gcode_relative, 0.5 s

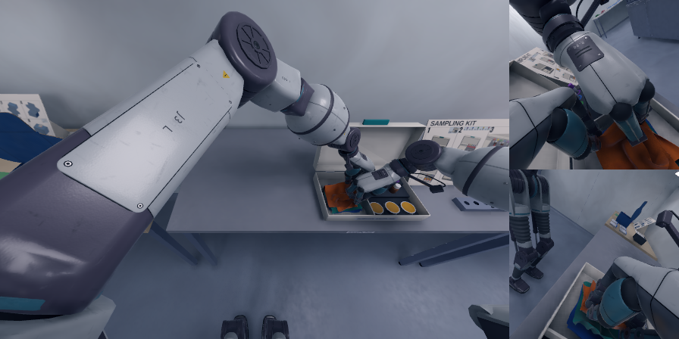R 482 -413 72, 0 0 -100, -1 100 0, 0, tips 21 49 153, 31 63 155, 6 62 154. L 571 -418 74, 0 0 -100, -1 100 0, 0, tips 21 -48 153, 30 -65 156, 6 -56 151. Base. Head 0 50. Camera 135 0 671, 64 0 -77, 0 -100 0

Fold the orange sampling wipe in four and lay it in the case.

T1 G91 G1 X0.2 Y-1.6 Z-1.7 A0.0 B0.0 C0.0 S24.1
T1 M100 (thumb) -3.3 -44.0 12.0
T1 M100 (index) 0.9 39.8 7.8
T1 M100 (middle) 0.0 24.4 4.6
T2 G91 G1 X0.1 Y-1.1 Z-1.3 A0.0 B0.0 C0.0 S22.1
T2 M100 (thumb) -3.6 43.6 13.4
T2 M100 (index) 0.2 -39.9 8.9
T2 M100 (middle) -0.7 -25.4 5.6
